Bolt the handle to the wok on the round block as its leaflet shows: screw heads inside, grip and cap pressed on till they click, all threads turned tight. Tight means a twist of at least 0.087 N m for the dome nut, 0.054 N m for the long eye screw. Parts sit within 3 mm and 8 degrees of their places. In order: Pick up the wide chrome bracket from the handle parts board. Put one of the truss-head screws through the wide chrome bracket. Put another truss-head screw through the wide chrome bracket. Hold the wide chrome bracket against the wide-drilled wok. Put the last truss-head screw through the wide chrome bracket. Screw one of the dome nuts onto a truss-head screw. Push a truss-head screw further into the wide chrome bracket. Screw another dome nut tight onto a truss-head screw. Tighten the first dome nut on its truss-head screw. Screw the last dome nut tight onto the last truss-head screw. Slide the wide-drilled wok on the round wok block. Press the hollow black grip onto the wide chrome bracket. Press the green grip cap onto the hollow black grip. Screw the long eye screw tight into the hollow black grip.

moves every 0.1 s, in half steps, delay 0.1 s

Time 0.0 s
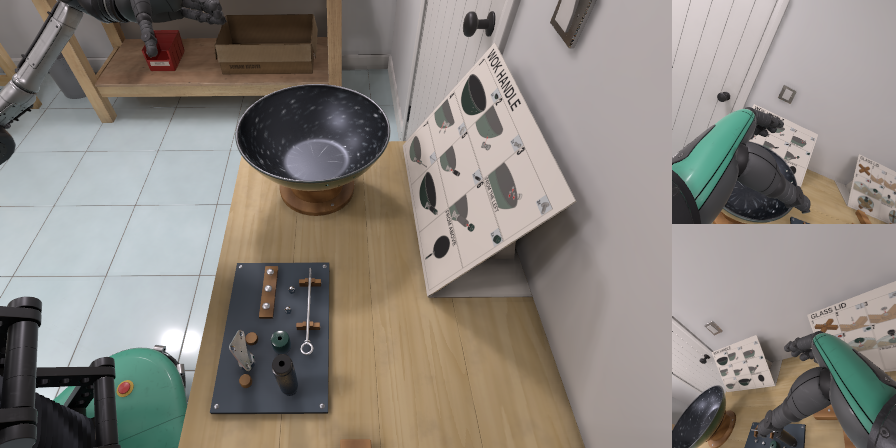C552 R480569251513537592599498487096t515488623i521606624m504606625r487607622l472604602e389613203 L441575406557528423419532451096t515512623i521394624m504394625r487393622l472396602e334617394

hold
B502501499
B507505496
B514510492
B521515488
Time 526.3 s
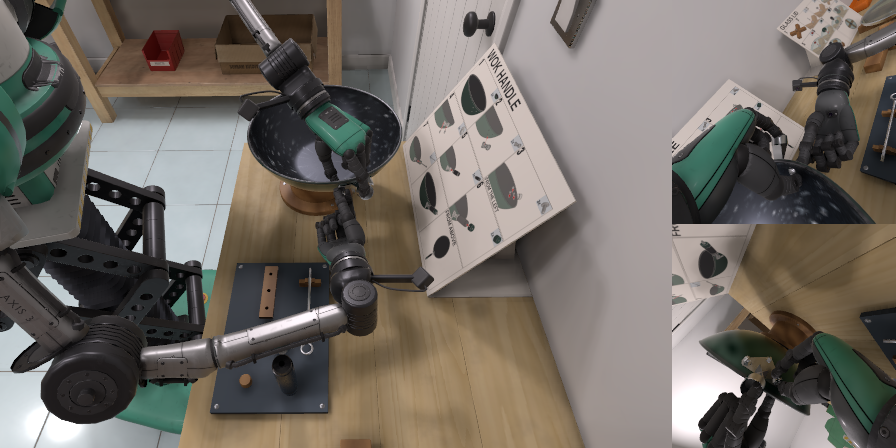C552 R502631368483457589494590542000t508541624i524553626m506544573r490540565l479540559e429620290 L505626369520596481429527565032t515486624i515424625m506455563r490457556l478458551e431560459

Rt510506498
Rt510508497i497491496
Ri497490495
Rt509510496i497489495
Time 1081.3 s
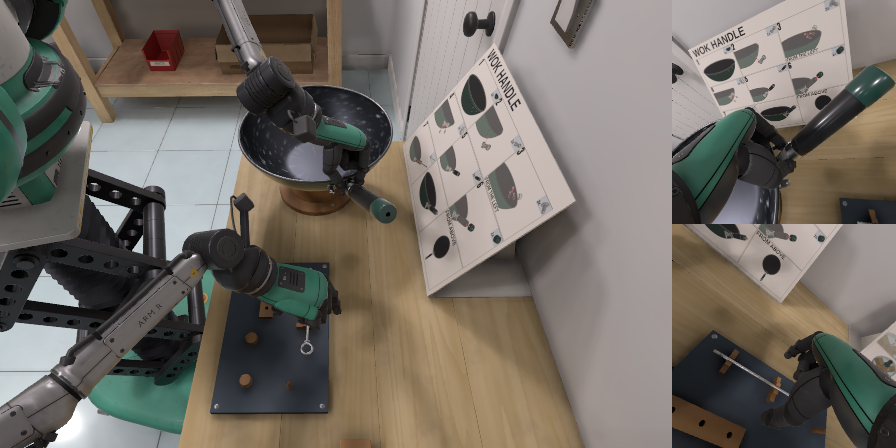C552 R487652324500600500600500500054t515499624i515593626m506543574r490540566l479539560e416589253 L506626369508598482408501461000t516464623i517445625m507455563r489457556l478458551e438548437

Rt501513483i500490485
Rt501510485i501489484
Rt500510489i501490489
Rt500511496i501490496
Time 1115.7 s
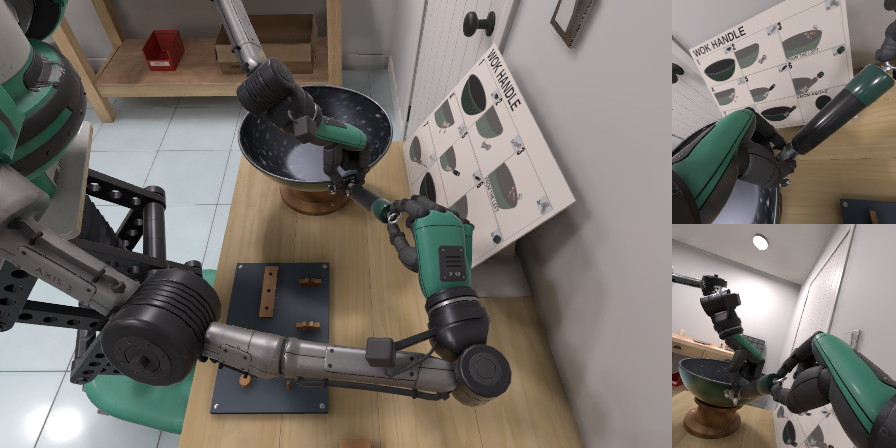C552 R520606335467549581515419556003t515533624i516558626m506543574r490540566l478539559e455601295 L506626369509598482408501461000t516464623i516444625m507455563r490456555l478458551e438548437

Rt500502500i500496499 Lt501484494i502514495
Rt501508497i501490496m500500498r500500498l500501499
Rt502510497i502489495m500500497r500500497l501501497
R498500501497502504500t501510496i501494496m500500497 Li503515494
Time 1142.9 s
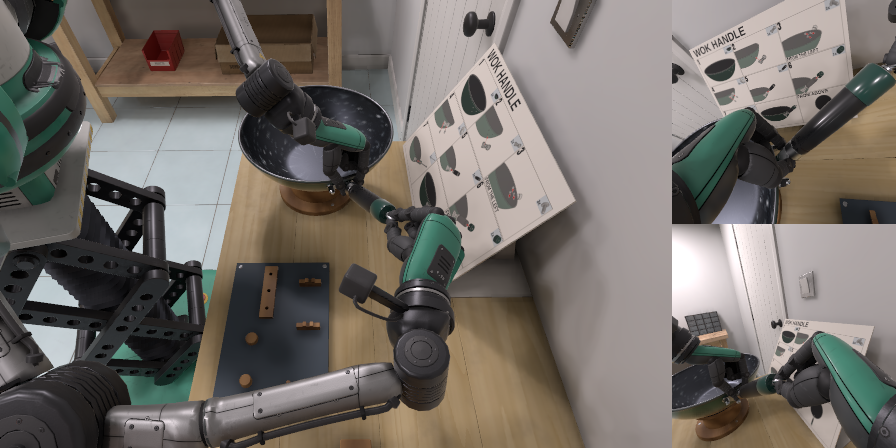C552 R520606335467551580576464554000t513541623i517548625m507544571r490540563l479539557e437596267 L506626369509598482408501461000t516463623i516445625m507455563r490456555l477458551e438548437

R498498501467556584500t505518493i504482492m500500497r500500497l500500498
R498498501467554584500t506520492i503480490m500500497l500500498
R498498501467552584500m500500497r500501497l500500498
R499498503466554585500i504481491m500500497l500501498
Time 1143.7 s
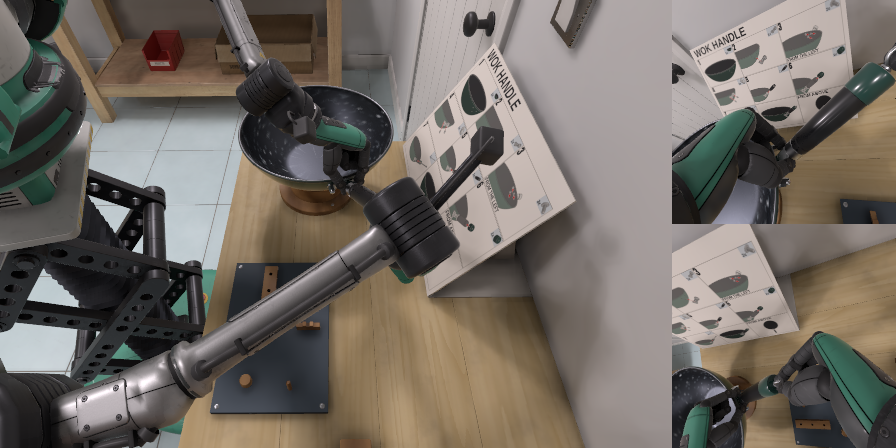C552 R520607335469550581551580470000t511542623i517547624m507544563r490541557l478541552e448577267 L506626369509598482408501461000t516463623i516445625m507455563r490456555l477458551e438548437

R499498503464554591500
R497498504472542571500e558482570
R497498504487522537500
hold
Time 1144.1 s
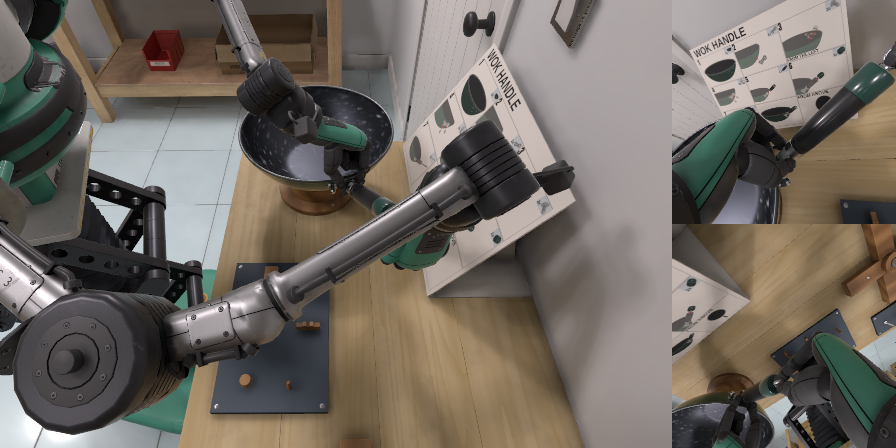C552 R520607335469551580494583445000t511543623i517547624m507545563r490542556l478541551e459576279 L506626369509598482408501461000t516463623i516445625m507455563r490456555l477458551e438548437

Rt509516494i503485493r500501499
R497498504500498500500t509511497i502491496
Rt508509498i501493497
Rt508511497i501490496
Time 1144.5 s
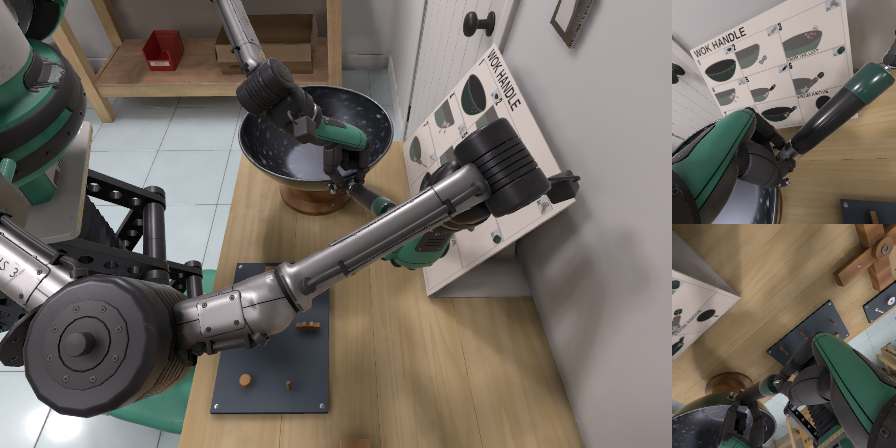C552 R520606335469551580489582444000t512542624i518547624m507545563r490543556l478541551e460575280 L506626369509598482408501461000t516463623i516445625m507455563r490456555l477458551e438548437

Rt503505498i500494498
Rt500500499i501499500
Rt500499500
Rt500499500i500501500
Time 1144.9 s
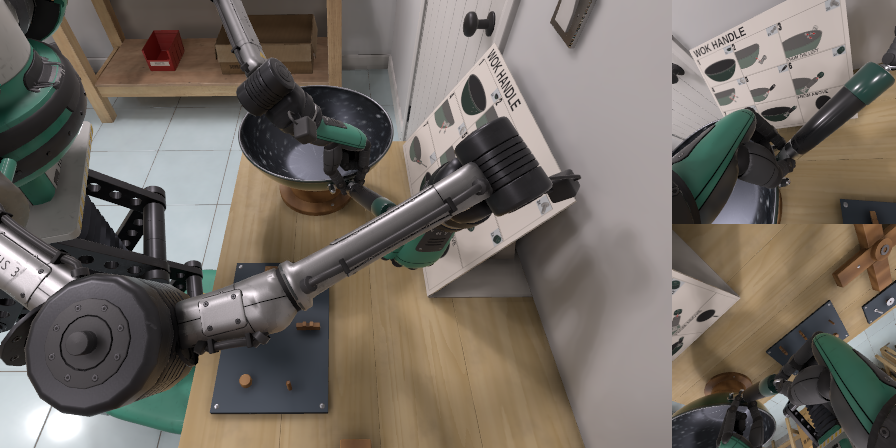C552 R520606335469551580489582443000t512541624i517549625m507545563r490543556l478541551e460575280 L506626369509598482408501461000t516463623i516445625m507455563r490456555l477458551e438548437

Rt501498500i500501500
Rt501497500i500502500
Rt502490500i498513500m500499504r500499504l500500502
Rt503483500i497523500m500498507l500499503
Rt503481500i497530498m500498507r500498507l501498506
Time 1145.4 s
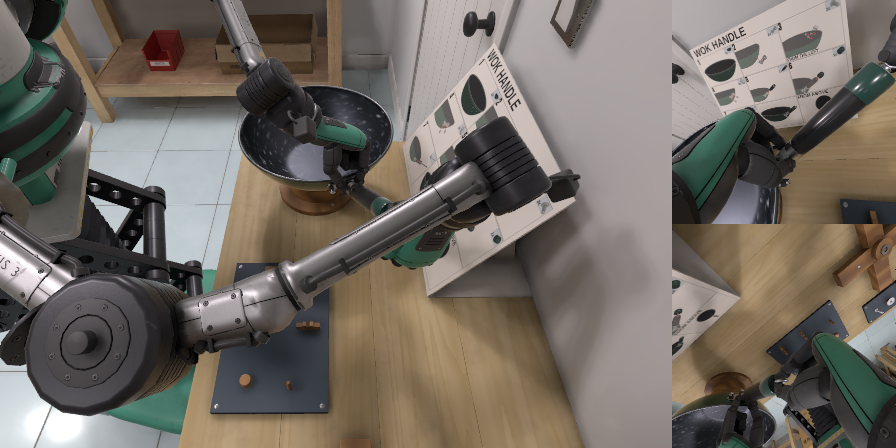C552 R520606335469551580489582444000t513534624i517554626m507544565r490542557l478541552e460575280 L506626369509598482408501461000t516463623i516445625m507455563r490456555l477458551e438548437

Rt502490500i498520498m500500505r500499504
Rt501498500i500503500m499501504l500500503 Lt504469484i507533480
Ri500494501m500501503r500500502l500500502
Rm500500503r500499503l500500502
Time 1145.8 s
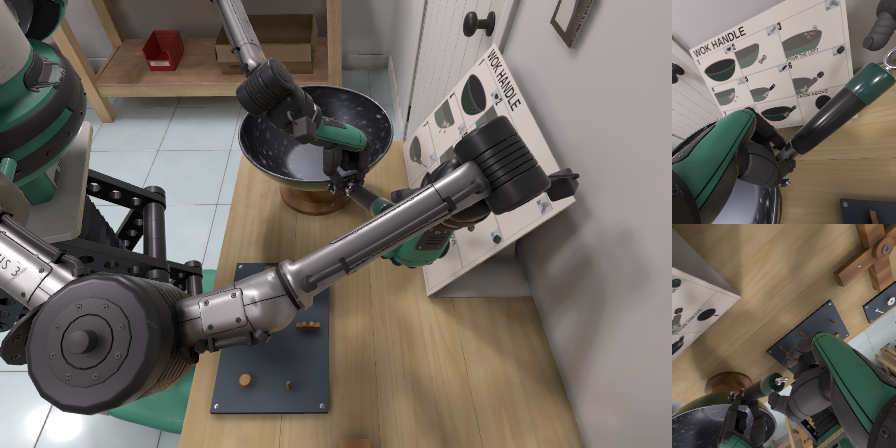C552 R520606335469551580489582444023t515522624i515575624m506543572r490541563l478540557e460575280 L506626369509598482408501461000t516463623i516446625m507455563r490456555l477458551e438548437

Ri500496501r500500502l501499502
Rr500500502
hold
R500498500507488481500
R500498500521468448500
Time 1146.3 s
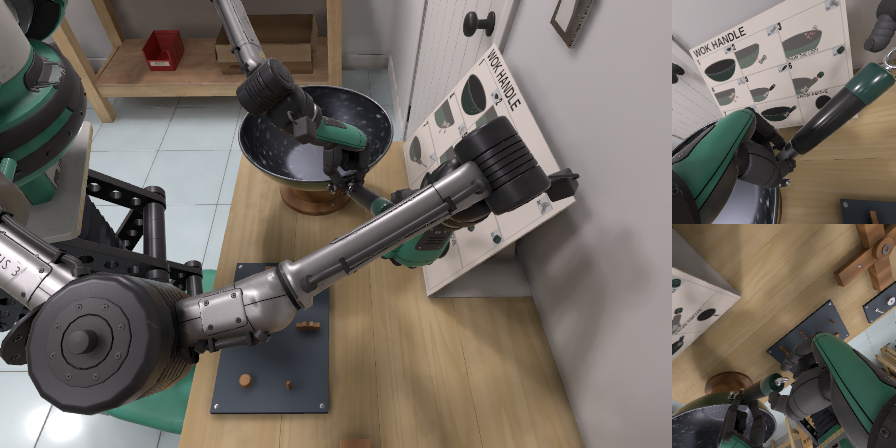C552 R520606335469551580489582444019t515523624i515570626m507543574r490540566l479539559e460575280 L506626369509598482408501461000t516463623i516446625m507455563r490456555l477458551e438548437

R499498498532452423500 Lt503471486i506530483
R498498496534446413500 Lt502479491i505523488m500500499l501499500
R498496496535444410500 Lt501487495i503516493l501499499
R499498498535444410500e426484433 Lt501487496i503515494
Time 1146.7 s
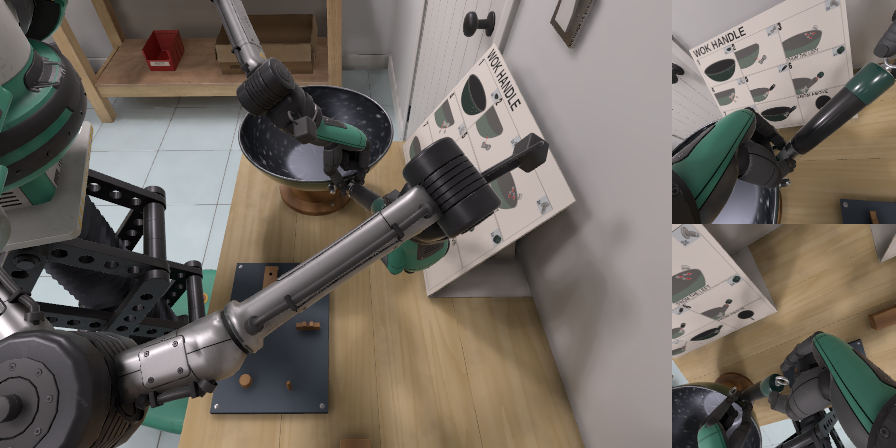C552 R520607335468551580550581469019t515523624i515570626m507543574r490540566l479539559e446577264 L506626369509598482408501461000t516464623i516446625m507455562r490456555l478458551e438548437

R499498498533446411500 Lt501486495
R499498498534448415500 Lt501485495l500500501
R499498498534450417500 Lt501481493i502518492
R503500496533450416500e478548500 Lt502478491i503522489m500500501l500501501
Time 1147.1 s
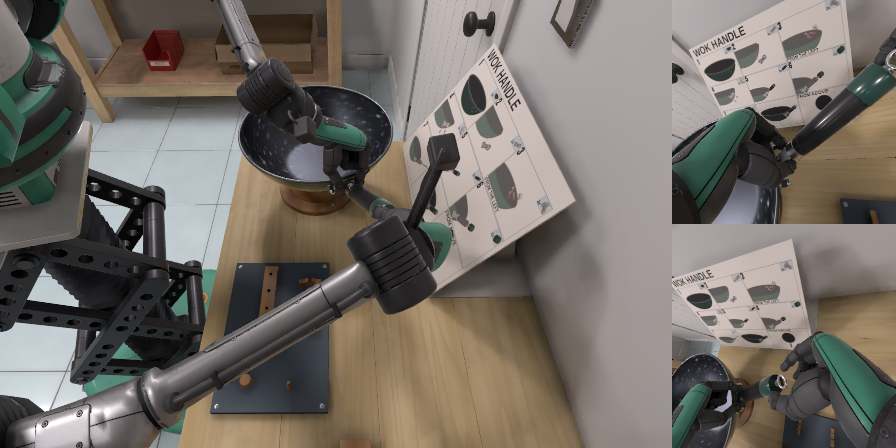C552 R519606336467551579591538514019t515523624i515570626m507543574r490540566l479539559e435575257 L506626369509598482408501461000t516465624i518445625m507455562r490456555l478458550e438548437

R503500496534450415500 Lt502473488i503527486
R501502497534448415500 Lt502470486i502530483
R501500497535446412500 Lt503469485i505530483
R500502500535444412500 Lt503476490i504522489m500500499
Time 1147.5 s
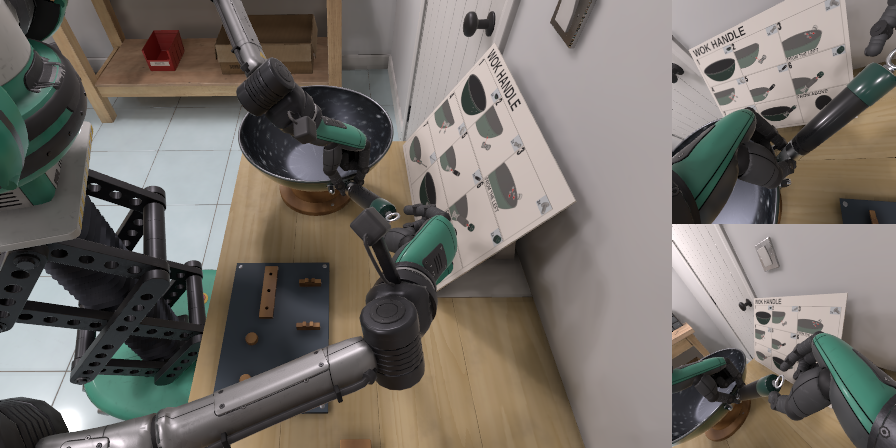C552 R520606335468552579587483546019t515523624i515570626m507543574r490540566l479539559e435588261 L506626369509598482408501461000t516464623i517446625m507455563r490456555l478458551e438548437

R499502503535442412500 Lt502484495i503515494l500499499
R498500505535442412500 Lt501486495i502514494
R498498505531448421500 Lt501483494i502517493l501500500
R495498504520468453500 Lt502479491i503521490
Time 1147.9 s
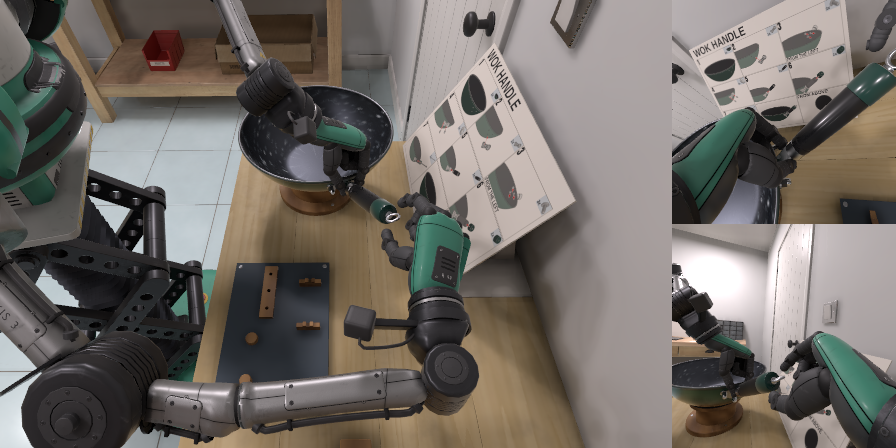C552 R520606335469552580536429560019t515523624i515570626m507543574r490540566l479539559e447600280 L506626369509598482408501461000t517464624i518445625m507455562r490456555l477458550e438548437

Lt502483494i503517493
Lt502485495i503514494
R498498501
Lm500500501
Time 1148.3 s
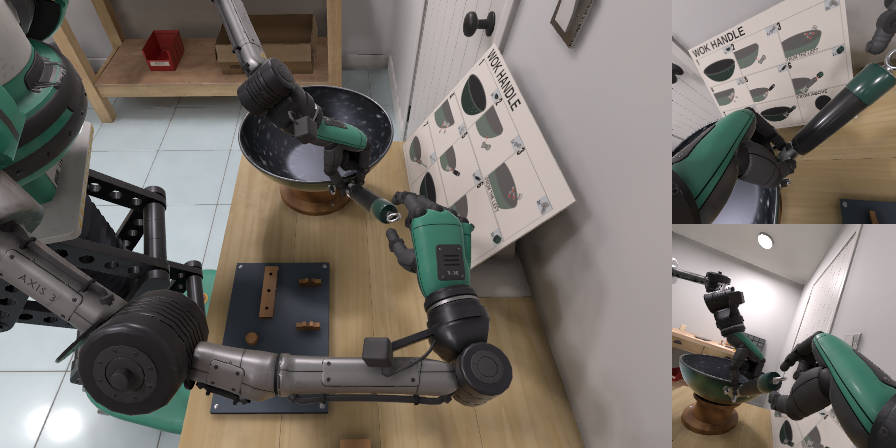C552 R520606335469551580512418557019t515523624i515570626m507543574r490540566l479539559e454598288 L506626369509598482408501461000t516464624i517445625m507455562r490456555l478458550e438548437

Lt501485495
Rt500503501i500495500
Ri500494500
Rt500504500i501493499 Lt501484494i502515493
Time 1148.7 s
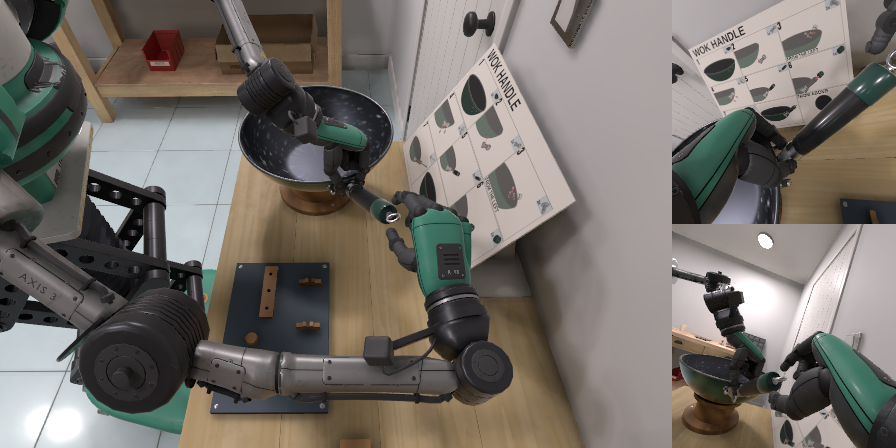C552 R520606335469551580512419557018t515523624i515570626m507543574r490540566l479539559e454598288 L506626369509598482408501461000t517465624i518446625m507455563r490456555l478458550e438548437

Rt500506500i501493500 Lt501480492i502519491
Rt500506500i501494500 Lt502477490i503523489
Lt502473488i502526486
Rt499505500i500494500 Lt503470486i504529484
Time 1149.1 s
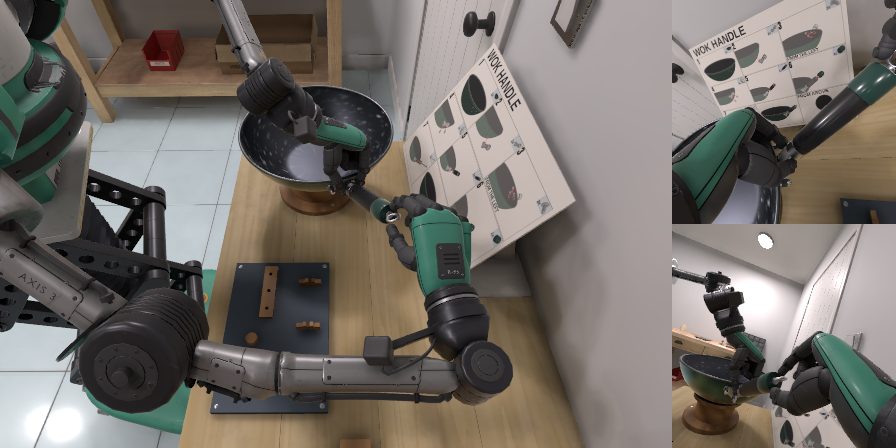C552 R520606336469551580512419557008t515529625i516561626m507543574r490540566l479539559e454598288 L506626369509598482408501461000t517464624i518446625m507455563r490456555l478458550e438548437

Rt499505500i500494500 Lt503475488i505525487
Rt500506500i501494500 Lt502483493i503518492m500500499
Rt500506499i500499499 Lt501486495i502514494
R499500498495506509500t500506499
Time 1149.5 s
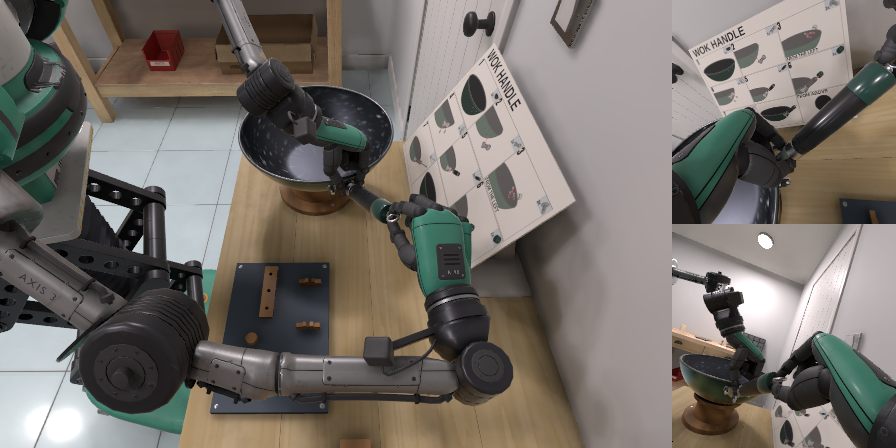C552 R520606335469551580512419557000t515536625i516555626m507543574r490540566l479539559e454598288 L506626369509598482408501461000t516464623i516446625m507455562r490456555l478458550e438548437

R499500498484526541500t500501499i500497499e454512446
R501500497472546571500t501505498i502489497m500500499r500500499l500500499
R496498497468556586500t501509497i502485496m500500497r500500497l500500497 Lt502482493i503517493m500500501
R496496497466558587500t502513496i503483494l501500497 Lt502478491i504520491
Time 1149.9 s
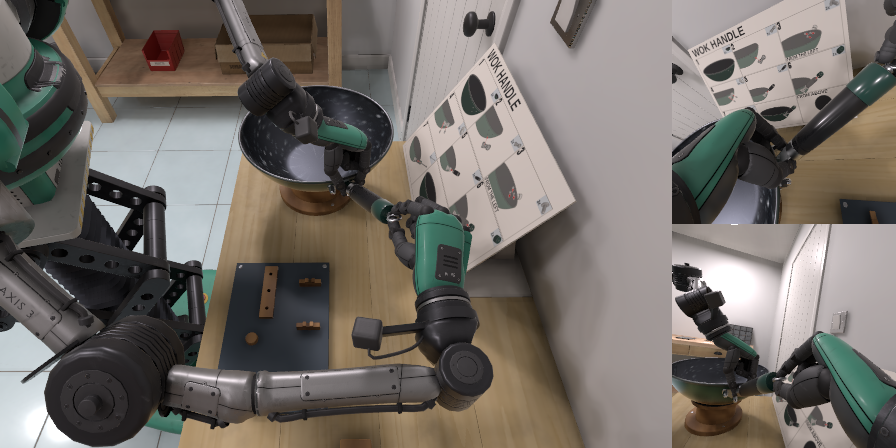C552 R520607335468552579541432561000t515539624i516555626m507543574r490540566l479539559e446599279 L506626369509598482408501461000t516465624i516446625m507455562r490456555l478458550e438548437

R498496501466558587500t502515494i503486494m500500497r500500497e446426406 Lt502482493i503516493
R501498502466558587500t503515494i503486494m500500497r500500497l501501497 Lt502485495i503514494
R499498503468556586500t502516493i501486493m500500497
R499498503467554584500m500500497r500500497
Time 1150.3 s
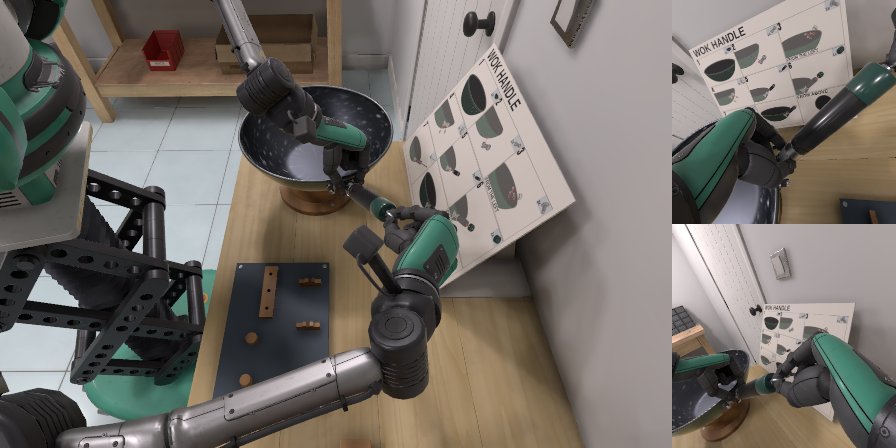C552 R520606335468551580592496539000t514542623i519547624m507543570r490540561l479539555e434582258 L506626369509598482408501461000t516464623i517445625m507455563r490456555l478458550e438548437

R498498501467554584500t505516493m500500497r500501497l500500498 Lt501485495
R498498501467554584500m500500497l500500498 Lt501480492i502520491
R499498503466554585500 Lt502476490i503523489
R499500503465554588500t506515494m500500497r500501498l500501498 Lt503473487i504527486
